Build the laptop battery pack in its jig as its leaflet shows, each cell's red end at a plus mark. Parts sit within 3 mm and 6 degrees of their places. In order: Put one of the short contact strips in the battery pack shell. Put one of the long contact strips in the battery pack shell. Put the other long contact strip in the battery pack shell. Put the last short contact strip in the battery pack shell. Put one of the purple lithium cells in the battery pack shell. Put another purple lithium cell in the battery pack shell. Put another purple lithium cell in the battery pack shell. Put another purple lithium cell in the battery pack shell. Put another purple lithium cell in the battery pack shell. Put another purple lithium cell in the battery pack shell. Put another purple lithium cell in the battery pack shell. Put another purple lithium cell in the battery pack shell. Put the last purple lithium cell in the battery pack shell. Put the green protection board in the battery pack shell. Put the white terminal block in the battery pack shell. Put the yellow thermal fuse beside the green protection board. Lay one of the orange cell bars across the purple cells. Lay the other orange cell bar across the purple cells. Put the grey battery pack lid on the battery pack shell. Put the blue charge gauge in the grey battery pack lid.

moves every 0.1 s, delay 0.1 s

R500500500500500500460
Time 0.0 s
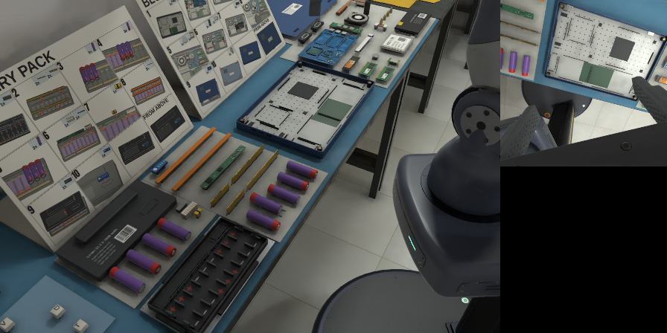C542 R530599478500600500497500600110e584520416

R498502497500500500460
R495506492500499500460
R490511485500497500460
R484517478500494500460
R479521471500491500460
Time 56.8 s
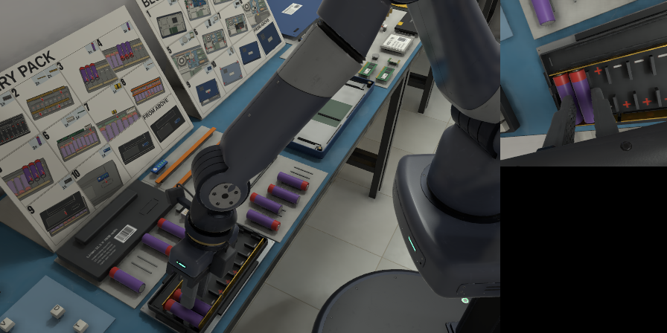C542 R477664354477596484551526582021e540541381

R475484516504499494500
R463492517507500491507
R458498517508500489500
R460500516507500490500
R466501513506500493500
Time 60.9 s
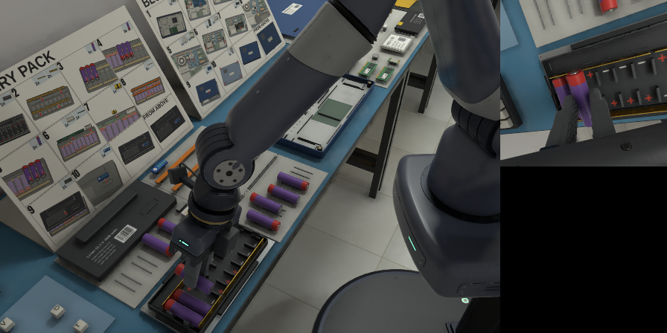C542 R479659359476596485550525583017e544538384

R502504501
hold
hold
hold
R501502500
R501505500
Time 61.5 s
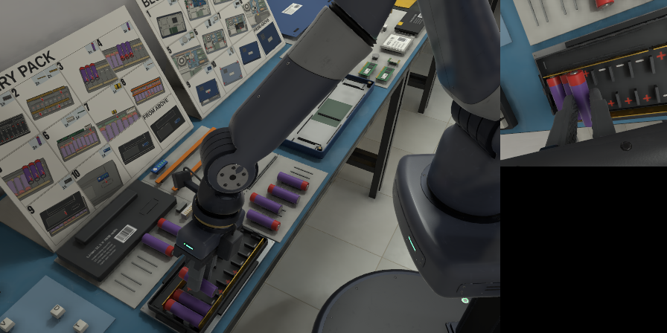C542 R479661359476596484550526582017e543538384

R502506500
R502506501
R502506501
R501505501
R501503500
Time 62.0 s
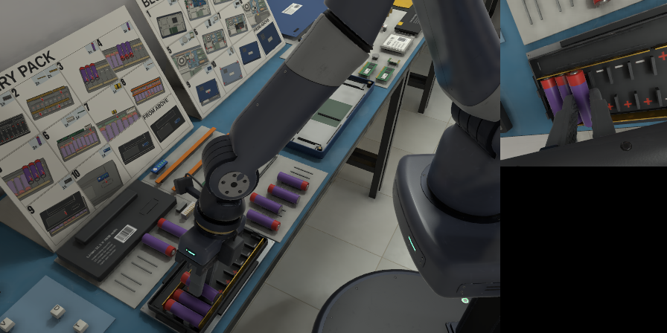C542 R480665359477596484550526583017e541540383

R501502500
R502502500
R502502500
hold
R501501500500500500515
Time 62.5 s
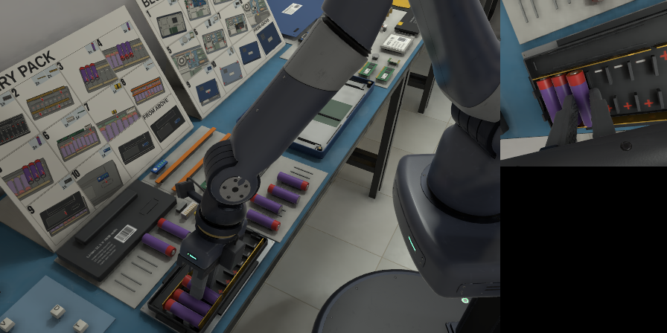C542 R480666359476596484550526583017e540540383

R501501500500500500504
hold
hold
R501500501
R502496502
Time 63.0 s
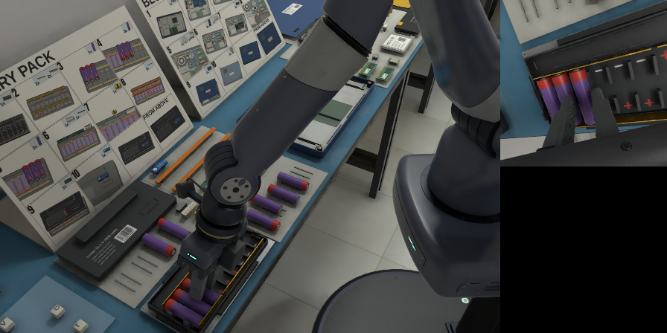C542 R480666359476596484550526582021e540540383

R503489505
R499481511501500499500
R494477519502500497500
R484482528504500493500
R476491535506499490507
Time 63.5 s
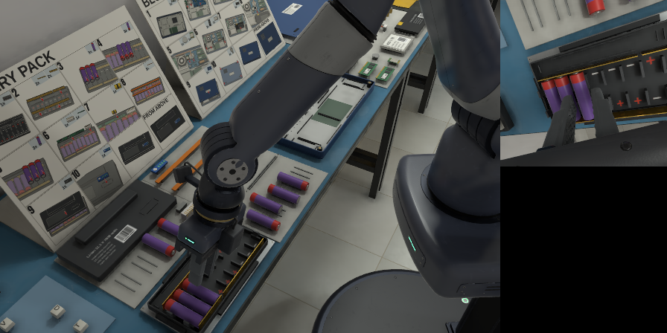C542 R479659363478597486551524583021e544537386

R471498536507499489500
R470500534507500490500
R474502527506500492500
R479503520505499495500
R485504513503499497500
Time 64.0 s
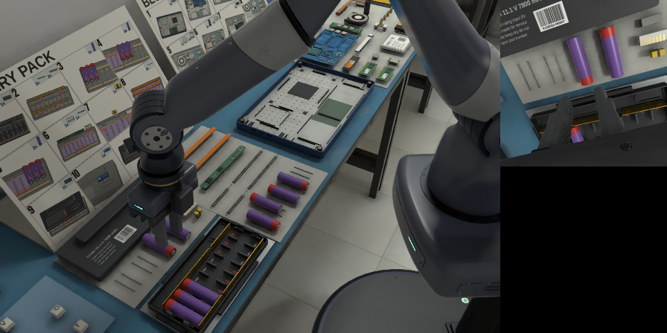C542 R465658380497600497553504585028e532546392

R491505509501500498500
R496504505
R499503502
hold
hold
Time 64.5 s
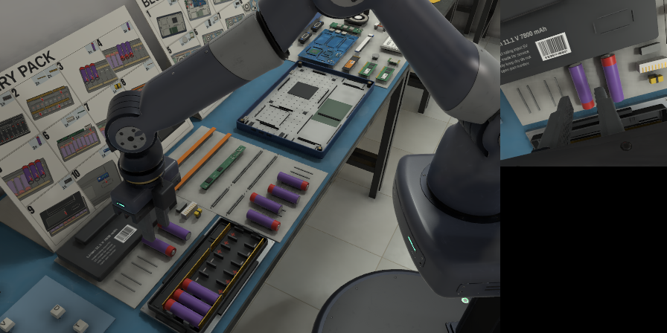C542 R460660385500600500552500585028e527551393

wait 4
R502499500
hold
R501499500
hold
hold
R500503499
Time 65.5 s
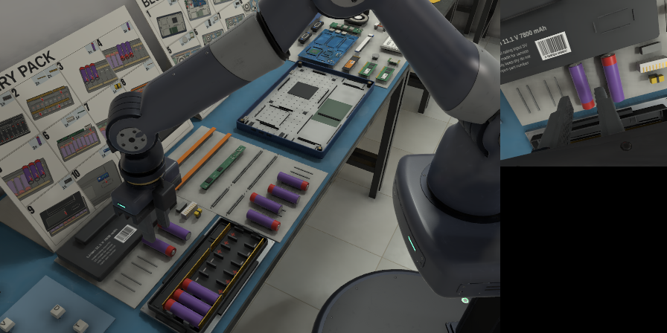C542 R460660384500600500552500585028e527551393

R500508498
R501513499
R501516499
R501514500
R501509500
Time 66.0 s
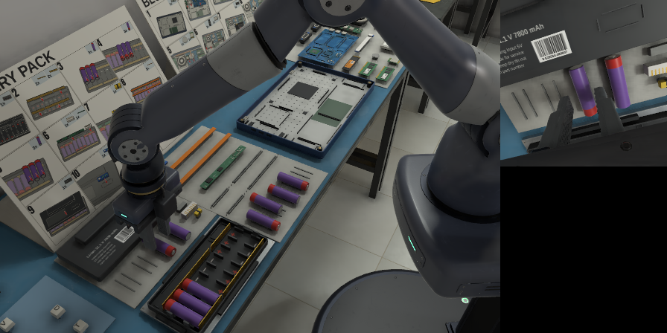C542 R460666384500600500552500585028e525554392

R501504501
R501503501
hold
R500500501
R500499501501500500472
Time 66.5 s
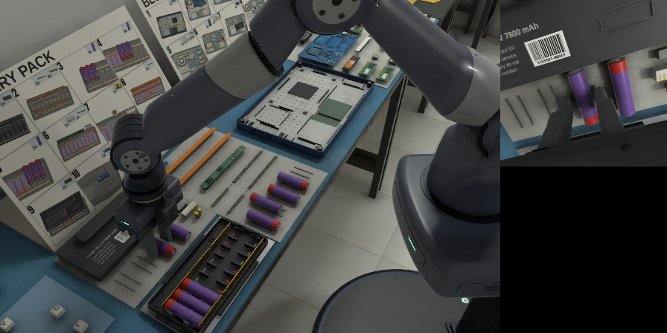C542 R459669384500600500552500585028e524556392

hold
hold
hold
hold
R501494500
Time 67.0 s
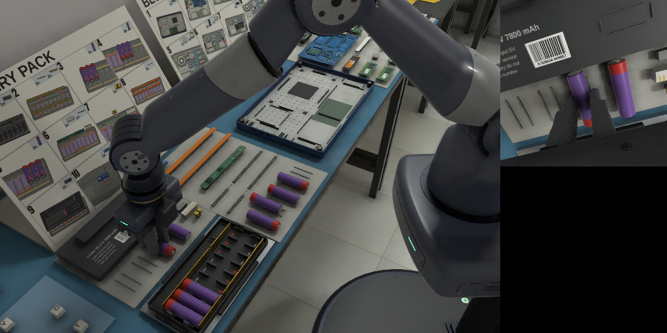C542 R459669384500600501552499585017e524556392

R502487500499500501500
R505478496498500502500
R510473490498500503500
R521478481496500506500
R531486473494501509500
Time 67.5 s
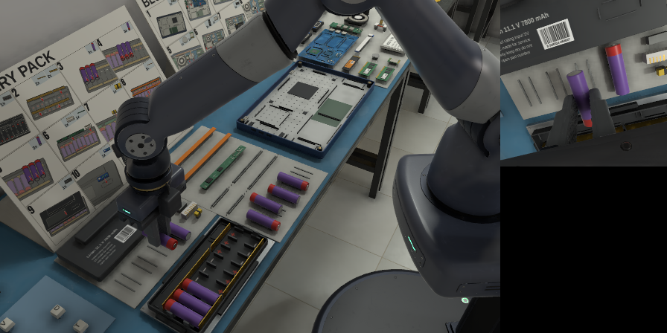C542 R462660380496600498552504585017e529550392

R535493468492501511500
R534498468492500511500
R530502475494500508500
R525504482496500506500
R516506490
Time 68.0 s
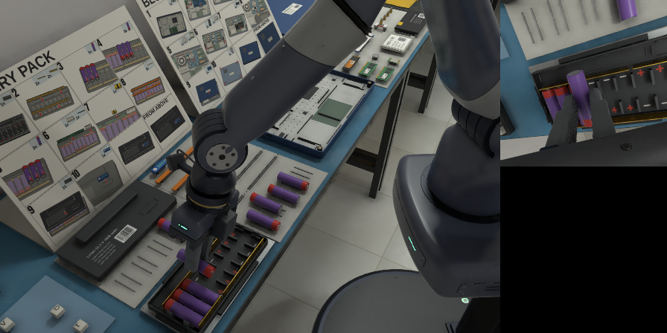C542 R479658365479597486550523583017e544537387

R509506495499500501500
R504506498
R501503500499500501500
R500501501
hold
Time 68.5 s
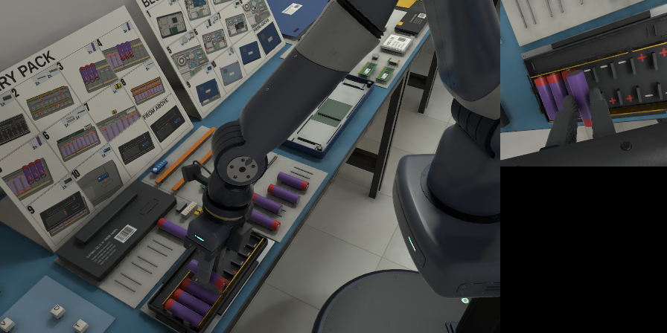C542 R483661363476596484550526583017e545536386

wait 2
R501502502
R501504502501501500500
R500505502
R500506501
R501506502
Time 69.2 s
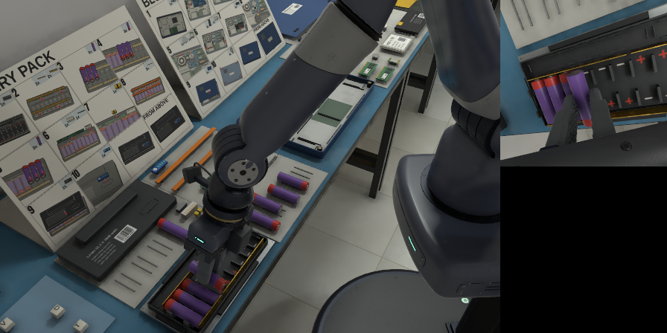C542 R482663363476596485551525582017e543537386

R501505502
R501503501
R501503500
R501502500
R501502500
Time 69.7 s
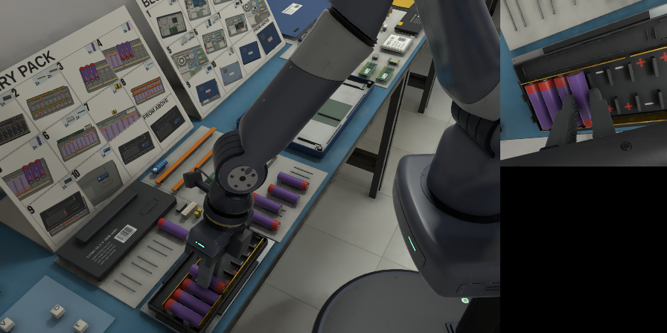C542 R482666364476596485551525582017e542539385

hold
R501501501500500500514
R501501501500500500504
hold
hold
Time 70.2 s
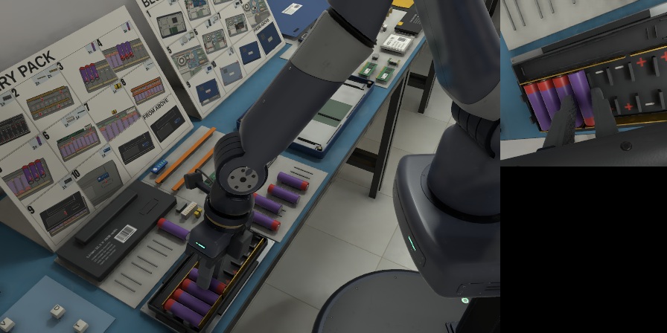C542 R483666363476596485551526582021e541539385

R501500500
R502495501
R504489504
R510482512501500499500
R517478522502499496500
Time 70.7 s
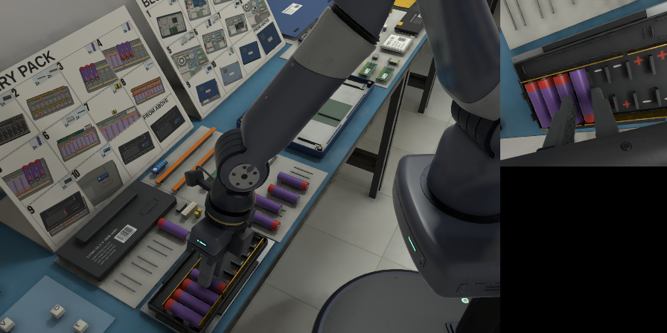C542 R483664364476596485551526582021e543538386

R524483534504499493500
R529491544506499491507
R531498546507500490500
R530501546507500489500
R525503539506500491500
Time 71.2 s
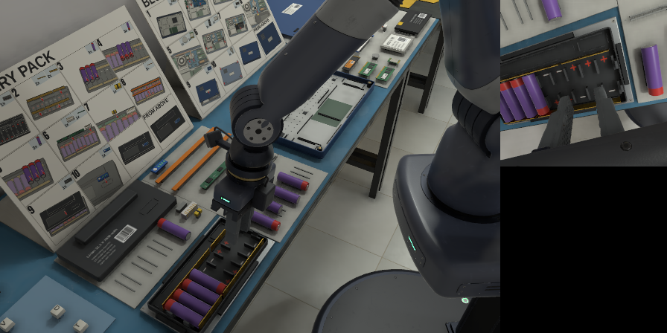C542 R496657382488599493552512585028e552530394

R521503532505500493500
R515504522503499495500
R510505515
R505505509501500499500
R502503504
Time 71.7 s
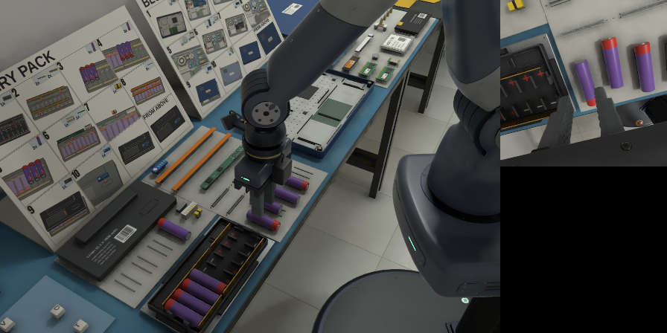C542 R506659397500600499552501585028e552530400

hold
hold
hold
R501504500
R501508500
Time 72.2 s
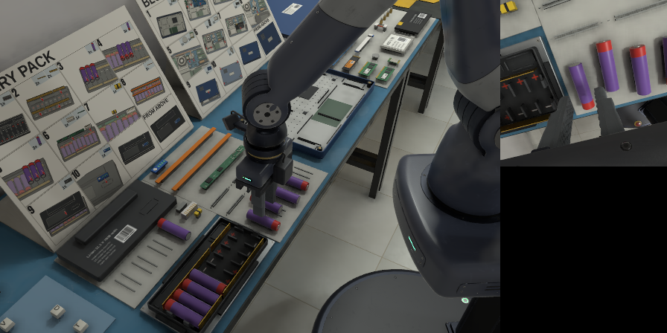C542 R506660398500600500552500585028e552530400

R500513499
R499516499
R499514500
R500510500
R501505500
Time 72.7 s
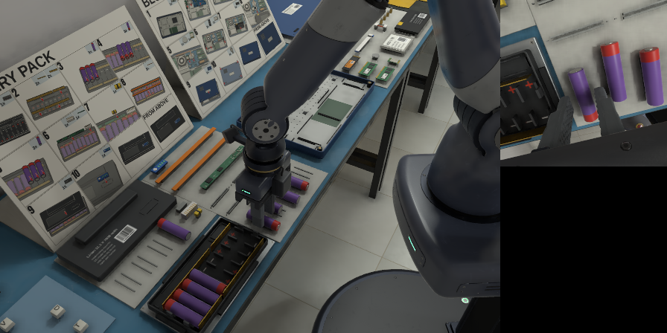C542 R506668398500600500552500585028e546534399

R501502500
R500501501
hold
hold
R501500500500499500472
hold
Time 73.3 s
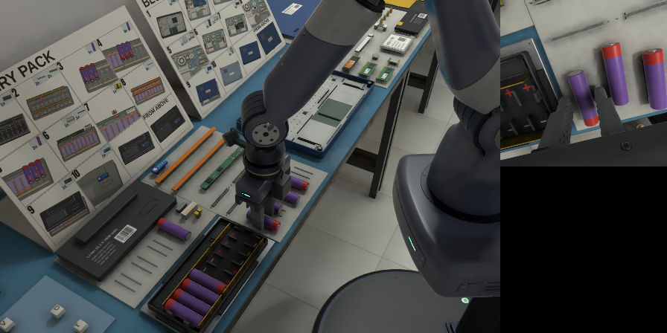C542 R506669398500600500552500585028e544535399

R501500500500500500500
hold
R500498501
R500494500
R499488499
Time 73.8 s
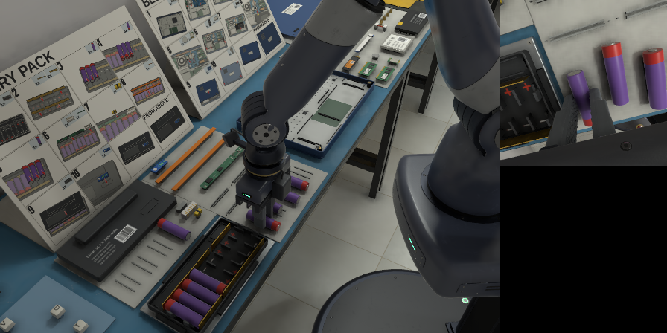C542 R506669398500600500552500586017e544535399

R496479494499500502500
R492474486498500504500
R484478474495501507500
R475487463493501509500
R471495457493501510500
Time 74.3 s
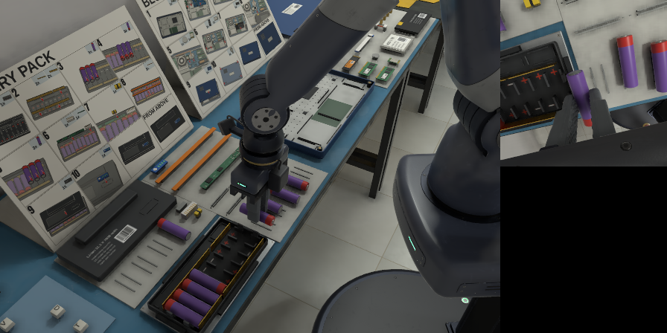C542 R502659391494600497552506585017e552530397

R471500458493500510500
R475502464494500509500
R480503473495501507500
R487505482497500505500
R493507490498500503500
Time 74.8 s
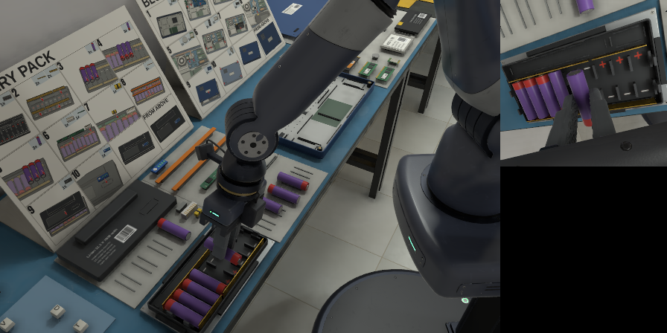C542 R488659371478597486551523583017e548533390

R498506497
R500503500
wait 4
R500500501
hold
hold
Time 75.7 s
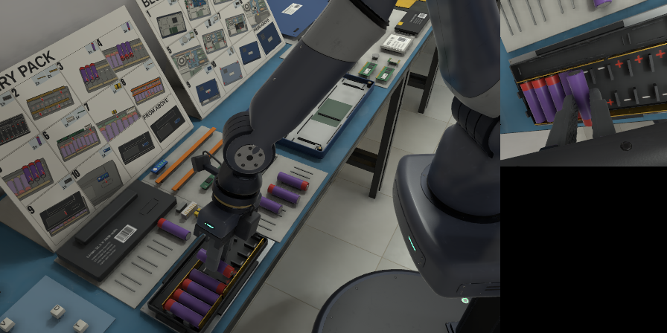C542 R485662368476596484550526583017e546535389

hold
R500502501
R500505500
R500507500
R501506501
R501505501
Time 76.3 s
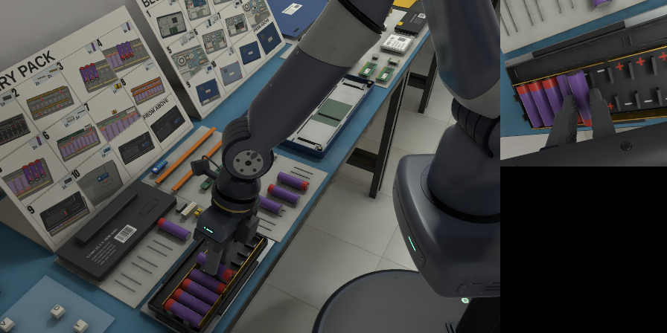C542 R485664368476596484550526583017e544536388

R501504501
R501503500
R501503500
R501502500
R501501500
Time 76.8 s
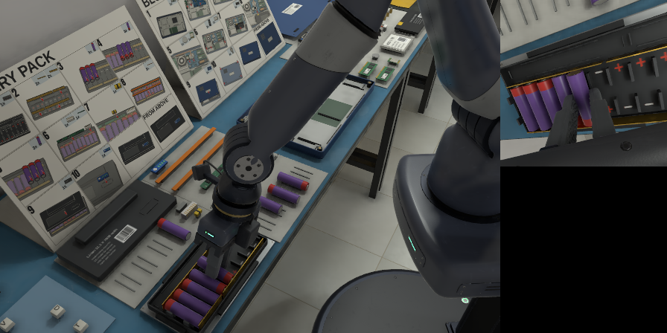C542 R485666368476596484550526582017e542538388

hold
R501501500500500500515
R501501500500500500504
R502500501
R503496502
R505489503
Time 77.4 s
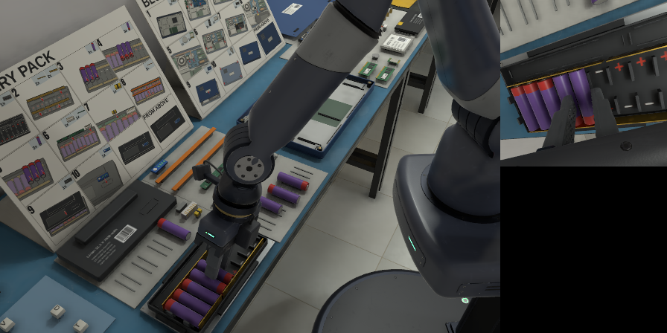C542 R486666368476596484550526582021e543538388

R511481510501500499500
R517478520502500498500
R523484534502500497500
R528492545503500495507
R530499549504499493500
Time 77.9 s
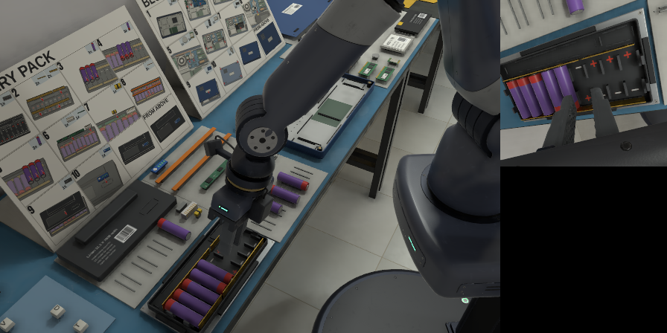C542 R493658377479597487551523583021e551531393

R530502549505499493500
R528502549505500493500
R528500549505500493500
R528499547505499493500
R526499544505499493500
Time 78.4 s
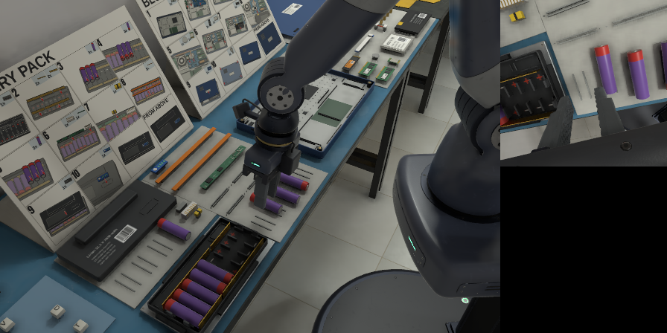C542 R508658403491599494552510585028e557527404

R523501539504500494500
R520503533503500496500
R515505523
R510506514501500499500
R506505507501500499500
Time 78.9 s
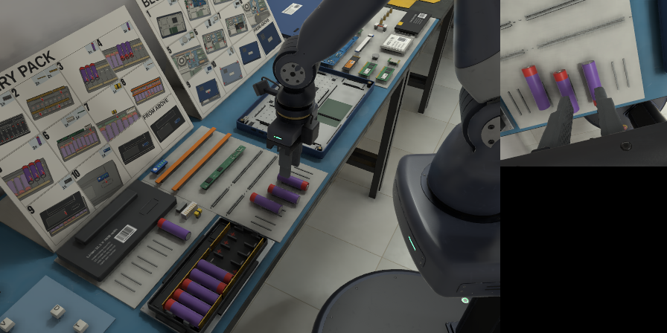C542 R520659422499600499552501585028e560527411

R503503503
R501502501
hold
hold
hold
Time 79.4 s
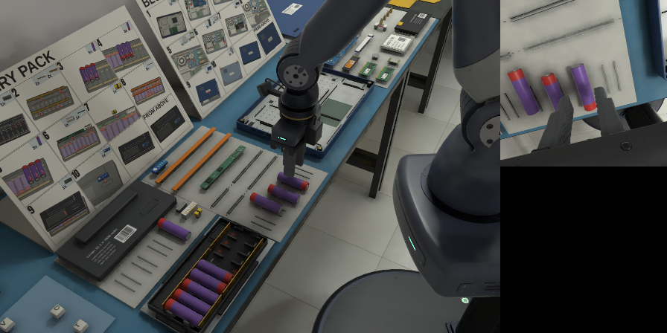C542 R521661424500600500552500585028e559527413

hold
hold
R500499499
hold
R500500500
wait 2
R501503500
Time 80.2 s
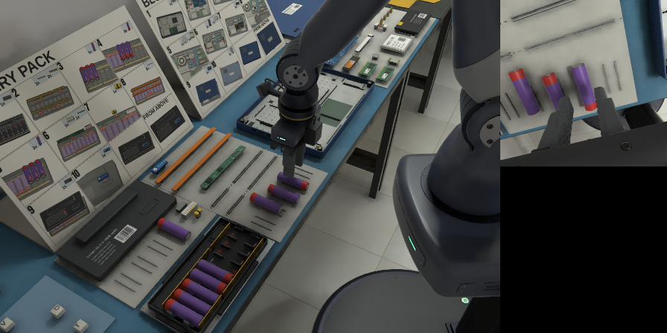C542 R521661424500600500552500585028e559527412

R502507501
R502513501
R501517501
R501514501
R501509501
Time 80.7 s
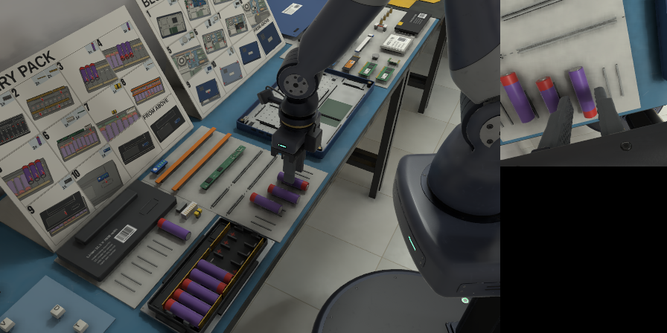C542 R521666424500600500552500585028e554530414

R501504500
R501502500
hold
R500501500
R500500500500499500472
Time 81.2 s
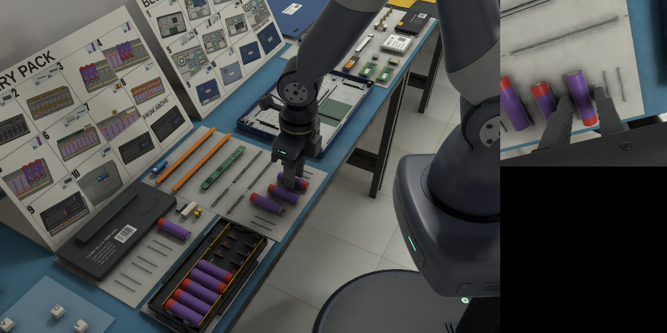C542 R522669424500600500552500585028e552532415

hold
R501500500500500500500
hold
R501499500
R501495501
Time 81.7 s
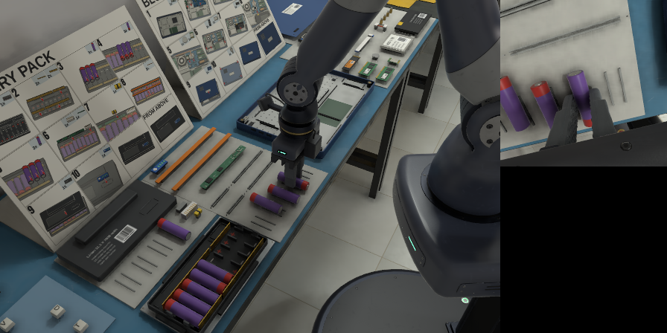C542 R522669424500600500551500586017e551532415

R500488500
R496479494
R490474486499500502500
R481480473497500504500
R474489462496501505500
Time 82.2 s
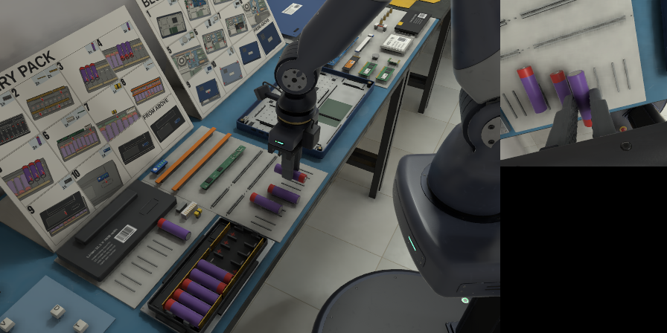C542 R519660420498600499552502586017e558527411

R473495456496501506500
R474498454495500507500
R472500454494500507500
R469500454494501508500
R469500454495501507500
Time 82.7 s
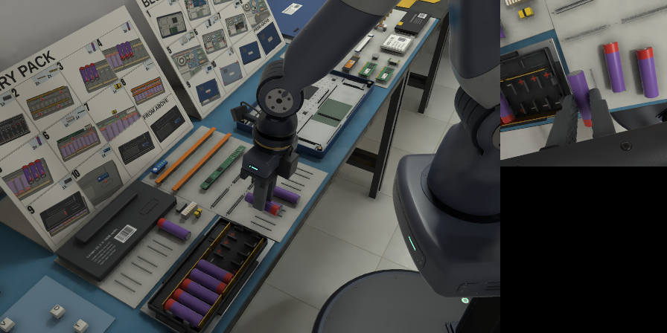C542 R504658396487599491552515584017e556528402

R470500454495500507500
R474501461496500506500
R480503470497500504500
R486506481
R492507489499500501500
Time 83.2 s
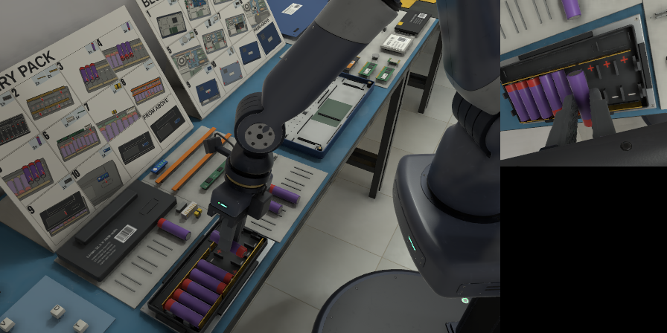C542 R490659375477596485550525583017e550532393

R497505496499500501500
R499502499
R500501501
hold
hold
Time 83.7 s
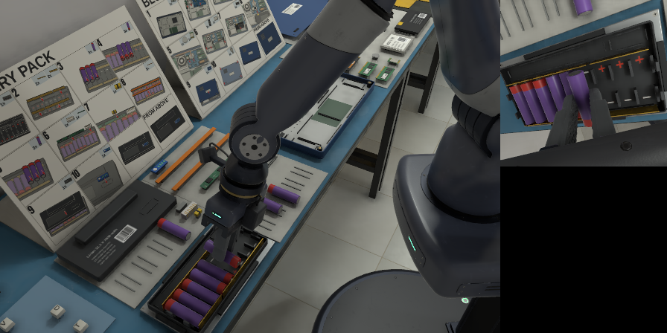C542 R488661373477596484550526583017e547534391

hold
hold
hold
R502499501
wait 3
R500502500
R500505500500500501500
R500506500
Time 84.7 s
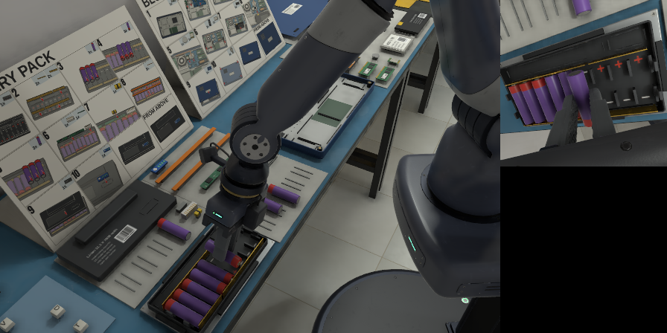C542 R488662373477596484550526583017e547534391

R500505501
R501505501
R502505501
R502504500
R501503500
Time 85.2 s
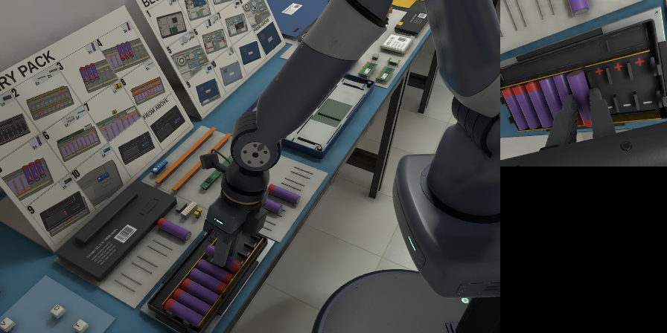C542 R488665373476596484550526583017e544536391

hold
R500501500
hold
R501501500500500500515
R501501500500500500504
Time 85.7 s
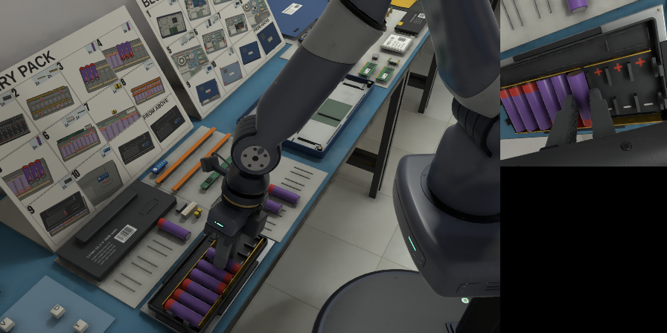C542 R489666373476596484550526583017e544536390

hold
hold
R501499501
R502494502
R502486504
